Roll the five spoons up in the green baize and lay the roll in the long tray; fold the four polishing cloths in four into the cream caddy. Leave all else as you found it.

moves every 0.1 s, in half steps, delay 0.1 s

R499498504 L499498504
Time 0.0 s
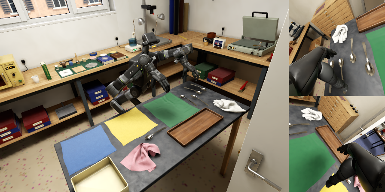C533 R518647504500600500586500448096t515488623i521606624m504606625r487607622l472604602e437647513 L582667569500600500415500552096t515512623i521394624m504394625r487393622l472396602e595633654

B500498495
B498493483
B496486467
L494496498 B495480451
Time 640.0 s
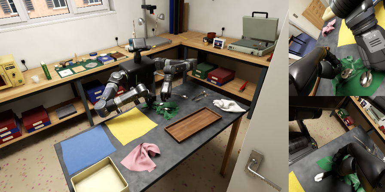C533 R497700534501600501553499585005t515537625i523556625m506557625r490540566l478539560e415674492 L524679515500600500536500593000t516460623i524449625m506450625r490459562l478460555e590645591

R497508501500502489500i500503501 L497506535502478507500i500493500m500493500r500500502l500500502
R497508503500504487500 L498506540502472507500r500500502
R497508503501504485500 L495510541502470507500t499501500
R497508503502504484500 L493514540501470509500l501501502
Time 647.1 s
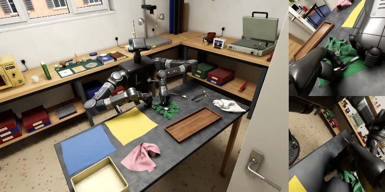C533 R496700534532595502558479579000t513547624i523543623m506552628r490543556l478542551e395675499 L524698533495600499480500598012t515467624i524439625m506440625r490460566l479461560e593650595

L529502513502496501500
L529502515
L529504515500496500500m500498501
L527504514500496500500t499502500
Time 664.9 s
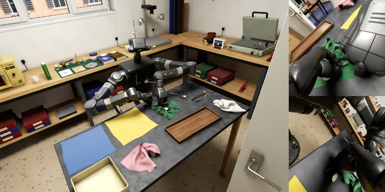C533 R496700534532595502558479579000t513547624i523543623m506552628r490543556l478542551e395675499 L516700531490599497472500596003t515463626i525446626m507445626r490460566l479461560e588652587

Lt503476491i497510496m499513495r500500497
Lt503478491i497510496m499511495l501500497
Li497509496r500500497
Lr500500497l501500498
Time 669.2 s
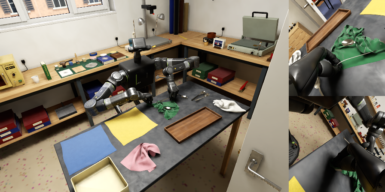C533 R496700534532595502557479579000t513549624i523543623m506553628r490543556l478542551e395675499 L542696543495600499465500594000t516455623i524449625m507449625r490457556l478458551e601650613

R498512499 L519496507
L517498506i496511495
L519496507
L517496506
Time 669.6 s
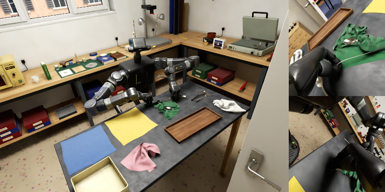C533 R496700534532595502557479579000t513549624i523543623m506553628r490543556l478542551e395675499 L545696544495600499465500594000t516455623i524449625m507449625r490457556l478458551e602650617

L515498506t501486494i498509496m499507496
L511498504t501488496i499508497m499506497
L509498504t501486494i498509496m499507496
L507498503t502484493i497510496m498508496
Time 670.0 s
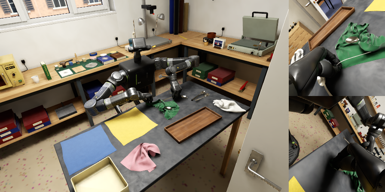C533 R496700534532595502557479579000t513549624i523543623m506552628r490543556l478542551e395675499 L548695545495600499465500594000t516455623i524449625m507449625r490457556l478458551e602651620

Lt501486494i497510496
Lt501489496i498508497m499506497
hold
R497512501 L499498502
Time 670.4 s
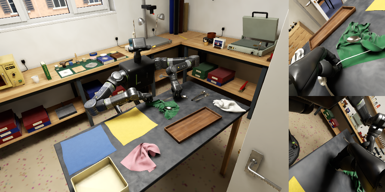C533 R496700534532595502558479579000t513549624i523543623m506552628r490543556l478542551e395675499 L549695545495600499465500594000t515455623i523448626m506449625r490457556l478458551e603651621

hold
hold
hold
hold
hold
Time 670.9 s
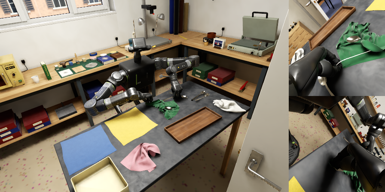C533 R496700534532595502558479579000t513549624i523543623m506552628r490543556l478542551e395675499 L549695545495600499465500594000t515455623i523448626m506449625r490457556l478458551e603651621

L498498499i498509497
hold
L498498499i498509496
hold
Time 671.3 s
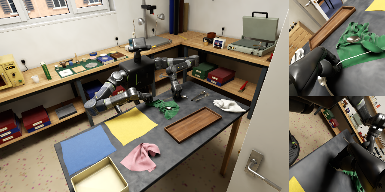C533 R496700534532595502558479579000t513549624i523543623m506552628r490543556l478542551e395675499 L549695545495600499465500594000t516455624i524449626m506449625r490457556l478458551e603651621

hold
Lt501488495
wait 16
L504496501t502489496
L511494504
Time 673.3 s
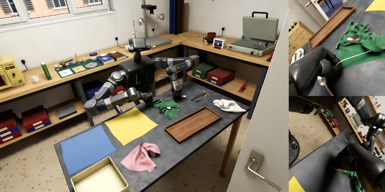C533 R496700534532595502558479579000t513549624i523543623m506552628r490543556l478542551e395675499 L549695545495600499465500594000t516455623i524449625m506449625r490457556l478458551e603651621

L524488511501498498500
L534484517501494498500e504490536
L548482527501492498500e504490553
L559482537501488496500t501486494i497510496m499508496e506494569
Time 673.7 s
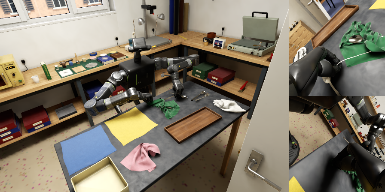C533 R496700534532595502558479579000t513549624i523543623m506552628r490543556l478542551e395675499 L555693548496600499462499593000t516455624i524449625m506449625r490457556l478458551e604650628

L566484546501486496500t502484493i497511495e503498578
L571484555501482496500t502482492i496512495m499509495e499502587
L572488559501482496500t502486494i497510496m499508496e496508595
L570494563501482496500t501489496i497509497m499506497e489506596
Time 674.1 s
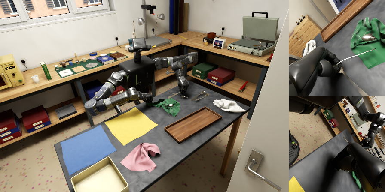C533 R496700534532595502558479579000t513549624i523543623m506552628r490543556l478542551e395675499 L567691557499600499454500589000t516454623i524449625m506450625r490457556l478458551e604650640

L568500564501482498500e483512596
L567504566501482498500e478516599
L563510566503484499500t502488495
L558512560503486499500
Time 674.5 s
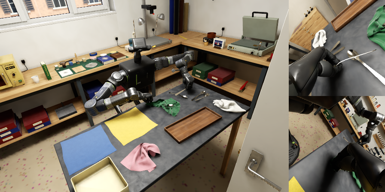C533 R496700534532595502558479579000t513549624i523543623m506552628r490543556l478542551e395675499 L582691571500600500442500582000t515455624i524449626m505450625r490457556l478458551e600653663

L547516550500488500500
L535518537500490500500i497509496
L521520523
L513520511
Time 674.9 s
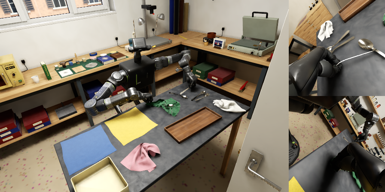C533 R496700534532595502558479579000t513549624i523543623m506552628r490543556l478542551e395675499 L590695579500600500437500578000t515455623i524449626m505450625r490457556l478458551e595655674

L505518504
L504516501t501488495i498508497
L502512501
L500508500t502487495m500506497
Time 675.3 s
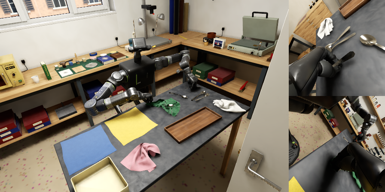C533 R496700534532595502558479579000t513549624i523543623m506552628r490543556l478542551e395675499 L591698580500600500437500578000t515454623i524449626m505451625r490457556l478458551e594656676

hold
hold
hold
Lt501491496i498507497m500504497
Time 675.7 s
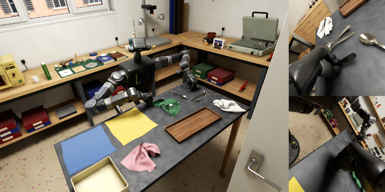C533 R496700534532595502558479579000t513549624i523543623m506552628r490543556l478542551e395675499 L591699580500600500437500578000t515454623i524449626m505451625r490457556l478458551e594656676

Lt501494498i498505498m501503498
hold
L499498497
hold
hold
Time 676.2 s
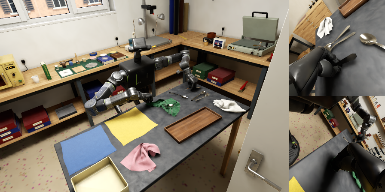C533 R496700534532595502558479579000t513549624i523543623m506552628r490543556l478542551e395675499 L591699580500600500437500578000t516455624i524448626m507450625r490457556l478458551e594656676

hold
Lt500495498i499504498m499501499r500500501
Lt500505500i500495500m500493500r500500503l500501501
Lt499517501i501486501m501484501r500504506l501502506
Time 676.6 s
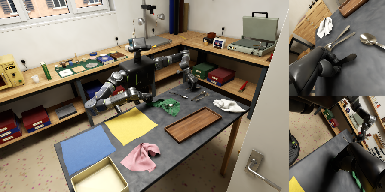C533 R496700534532595502558479579000t513549624i523543623m506552628r490543556l478542551e395675499 L591699580500600500437500578000t516455623i524448626m506450625r490457556l478458551e594656676

Lt499521501i500482501m500483501r500504507l500502505
Li500487500m500487501r500502507
Lt500508500i499494499l500500502
Lr500500502
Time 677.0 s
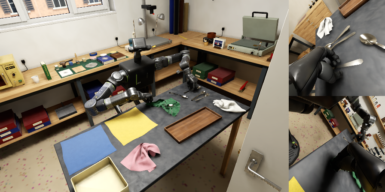C533 R496700534532595502558479579000t513549624i523543623m506552628r490543556l478542551e395675499 L591699580500600500437500578028t515475624i524431626m506432626r490460565l478461556e594656676

Lr500500501l500500502
Ll500500502
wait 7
L498498499
L498494499
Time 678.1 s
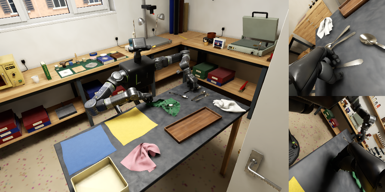C533 R496700534532595502558479579000t513549624i523543623m506552628r490543556l478542551e395675499 L591699580500600500437500578030t515476624i524431625m506431626r490460566l478461559e594656676

L498488499
L498480499
L497474497
L493470495
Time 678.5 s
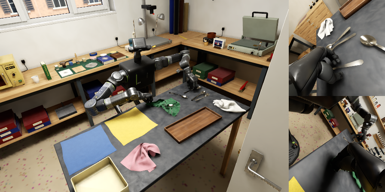C533 R496700534532595502558479579000t513549624i523543623m506552628r490543556l478542551e395675499 L591697580500600500437500578030t515476624i524431625m506431626r490460566l478461559e594656676

L487468489500506500500
L478466479500512500500
L470464465500520500500
L459462455500526500500
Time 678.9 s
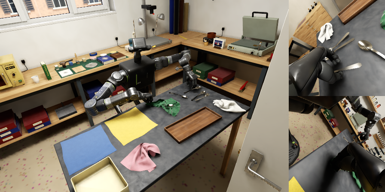C533 R496700534532595502558479579000t513549624i523543623m506552628r490543556l478542551e395675499 L588690577500600500441500581030t515476624i523431625m506431626r490460566l478461559e596655673

L455462449500530500500
L450462445500530500500e522476436
L453462448500530500500e518474441
L457466454500528500500
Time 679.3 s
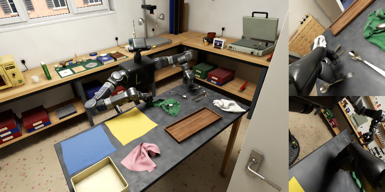C533 R496700534532595502558479579000t513549624i523543623m506552628r490543556l478542551e395675499 L579683567500600500458500591030t515476624i523431625m506431626r490460566l478461559e600652662

L467474464500522500500
L476480474500514500500
L487488484500508500500
L494494493
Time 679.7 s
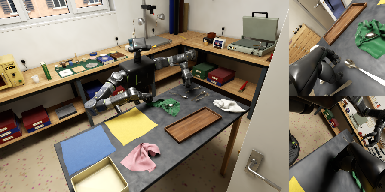C533 R496700534532595502558479579000t513549624i523543623m506552628r490543556l478542551e395675499 L573678561500600501471500596030t515476624i523431625m506431626r490460566l478461559e602648652

hold
hold
L492502493500502500500t500503500i500497500m500497500
L483506483500506500500t500508500i500492500m500492500
L467510468500510500500
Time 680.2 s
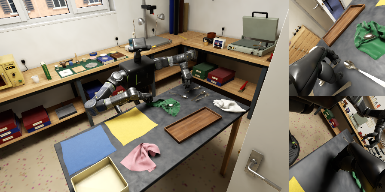C533 R496700534532595502558479579000t513549624i523543623m506552628r490543556l478542551e395675499 L572678559500600500473500596032t515477624i524429625m506430626r490460566l478461559e602648651

L455512455500514500500
L443516442500518500500
L435520435500522500500e504494416
L430522431500524500500e500496410
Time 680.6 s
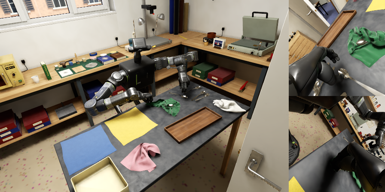C533 R496700534532595502558479579000t513549624i523543623m506552628r490543556l478542551e395675499 L563681550500600501483499599045t515483624i524423625m507423626r490460566l478461559e604647640

L430522431498524499500e492496407
L430522431497524501500e486500407
L432522432499522502500
L436518437500520500500
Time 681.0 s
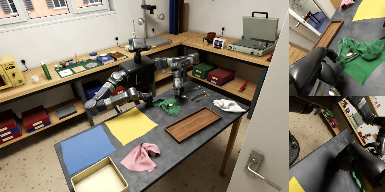C533 R496700534532595502558479579000t514549624i523543623m506552628r490543556l478542551e395675499 L547687535500600501501499600045t515484624i524423625m507423626r490460566l478461559e601646617

L445516447500518500500
L459512461498514499500
L475508476497508501500
L487502489
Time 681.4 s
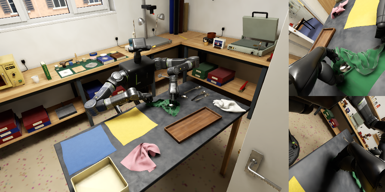C533 R496700534532595502558479579000t514549624i523543623m506552628r490543556l478542551e395675499 L539689526500600500511500599045t515484624i524423625m507423626r490460566l478461559e598648606

hold
hold
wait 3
L500498504
hold
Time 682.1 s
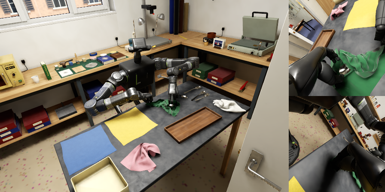C533 R496700534532595502558479579000t514549624i523543623m506552628r490543556l478542551e395675499 L538690526500600500511500599045t515484624i524423625m507423626r490460566l478461559e598648605

hold
hold
L499502502500498500500
L501506503500494500500
L502512501500486500500
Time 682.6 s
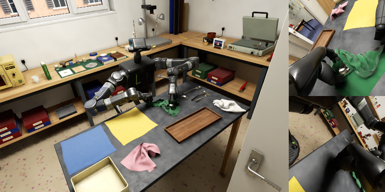C533 R496700534532595502558479579000t514549624i523543623m506552628r490543556l478542551e395675499 L538690526500600500510500600045t515484624i524423625m507423626r490460566l478461559e598648605

L500516500500480500500
L500522500500478500500
L499522502500480500500
L499520502500486500500
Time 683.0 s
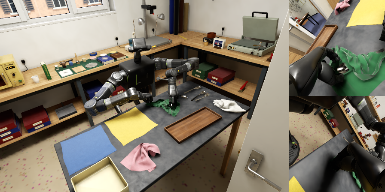C533 R496700534532595502558479579000t514549624i523543623m506552628r490543556l478542551e395675499 L539694526500600500496500600045t515484624i524423625m507423626r490460566l478461559e597650604

L499518502501492498500
L500516500e501502498
L499514502
L499508502
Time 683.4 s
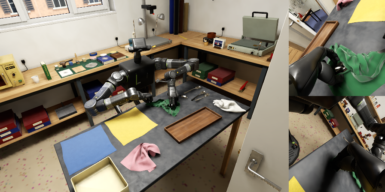C533 R496700534532595502558479579000t514549624i523543623m506552628r490543556l478542551e395675499 L539697526500600500492500600045t515484624i524423625m507423626r490460566l478461559e597651603

L499506502
hold
hold
hold
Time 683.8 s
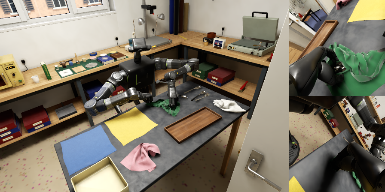C533 R496700534532595502558479579000t514549624i523543623m506552628r490543556l478542551e395675499 L539699526500600500493500600045t515484624i524423625m507423626r490460566l478461559e597651603

Lt500497500i500503500m500504500
Lt500494500i500505500m500506500
Li500505500
Lt500495500i500505500m500506500
Lt500496500i500505500m500506500
Lt500496500i500505500m500506500
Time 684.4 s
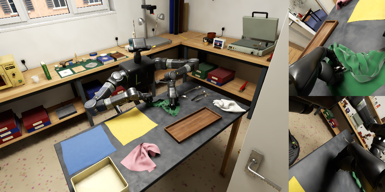C533 R496700534532595502558479579000t514549624i523543623m506552628r490543556l478542551e395675499 L539699526500600500493500600034t515478624i524428625m506429626r490460566l478461559e597651603

Lt500496500i500501500m500500499
Lt500495500i500499500m500499499
Lt500494500
Lt500494500
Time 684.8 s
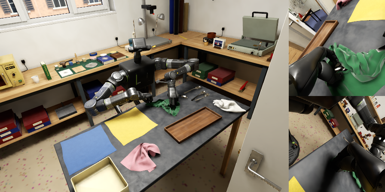C533 R496700534532595502558479579000t514549624i523543623m506552628r490543556l478542551e395675499 L539699526500600500493500600030t515475625i524430626m507431625r490460566l478461559e597651603

Lt500494500
Lt500493499
Lt500494499
Lt500494500
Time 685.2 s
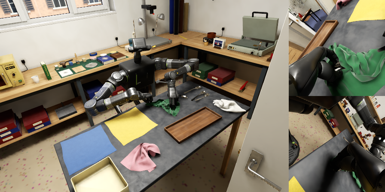C533 R496700534532595502558479579000t514549624i523543623m506552628r490543556l478542551e395675499 L539699526500600500493500600024t515469625i524429626m507431625r490460566l478461559e597651603

hold
Lt500496500
Lt500495500
Lt500494500
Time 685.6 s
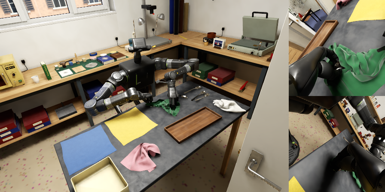C533 R496700534532595502558479579000t514549624i523543623m506552628r490543556l478542551e395675499 L539699526500600500493500600020t515465625i524429626m507431625r490460566l478461559e597651603

hold
Lt500494499
Lt500493499
hold
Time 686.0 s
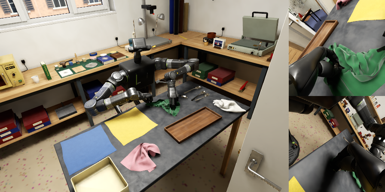C533 R496700534532595502558479579000t514549624i523543623m506552628r490543556l478542551e395675499 L539699526500600500493500600015t515460625i524429626m507431625r490460566l478461559e597651603

hold
Lt500497500
hold
Lt501496498i500505499m500503499
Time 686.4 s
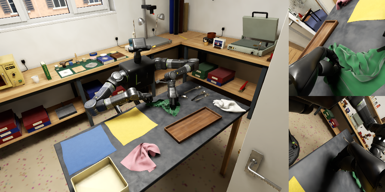C533 R496700534532595502558479579000t514549624i523543623m506552628r490543556l478542551e395675499 L539699526500600500493500600009t515454624i524429626m507431625r490460566l478461559e597651603

Lt501487495i499511498m499509498r500500497l501500498
Lt502482492i499513497m499512497
Lr500500497l501499497
Lr500500497
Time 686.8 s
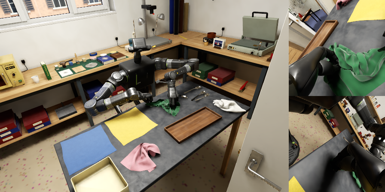C533 R496700534532595502558479579000t514549624i523543623m506552628r490543556l478542551e395675499 L539699526500600500493500600000t516449623i523436625m506436624r490460564l479461558e597651603

Lr500500497l500500498
Lr500500497l500500498
Lr500500497l500500498
hold
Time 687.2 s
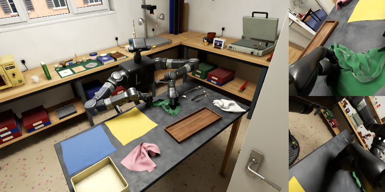C533 R496700534532595502558479579000t514549624i523543623m506552628r490543556l478542551e395675499 L539699526500600500493500600000t516448623i524436625m506436625r490460560l479460555e597651603

Lr500499497l500499498
hold
hold
Lr499499499l500499498
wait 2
Lr500498499
hold
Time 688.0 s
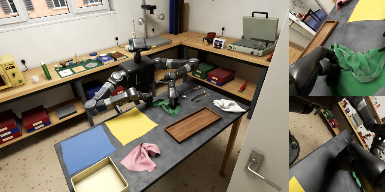C533 R496700534532595502558479579000t514549624i523543623m506552628r490543556l478542551e395675499 L539699526500600500493500600000t516448623i524436625m506436625r490457556l478458551e597651603

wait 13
L500496500
L502496501
L504492501500502500500
L506490500500504500500
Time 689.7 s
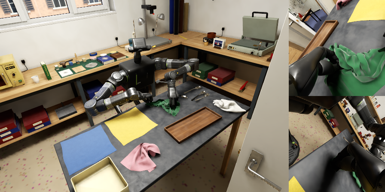C533 R496700534532595502558479579000t514549624i523543623m506552628r490543556l478542551e395675499 L539698526500600501493499600000t516448623i524436625m506436625r490457556l478458551e597651603

L509486499500504500500
L509484499500504500500
L508484501500506500500
L508484501
